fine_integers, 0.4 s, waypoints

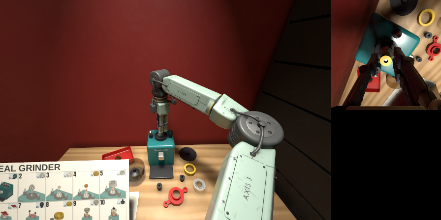R 703 212 215, 0 0 -100, -67 -74 0, 30. Base. Camera 242 30 578, 83 29 -47, 33 -94 0
70308,21248,21484,29338,-11225,-16,2980,0,0,0

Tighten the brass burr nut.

70282,21337,21473,31241,3477,-2,2976,-7,4,2
